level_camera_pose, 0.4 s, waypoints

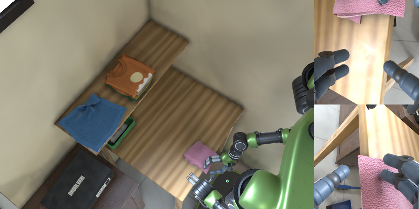R 208 1676 437, -82 51 -28, -58 -71 41, 43, tips 0 -32 145, 12 30 147, -12 26 146. L 127 1632 364, -28 79 54, 67 56 -48, 46, tips 0 32 145, 12 -31 146, -12 -31 146. Base. Camera 2493, -4 90 44, 100 4 0
R552919359418551472442429541043t500500500i500500500m500500500 L532908341472579554567556452046t500500500i500500500m500500500 B500500500

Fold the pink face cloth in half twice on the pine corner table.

R552919359416548474445426539045m500504501 L532908341472579554567556452045
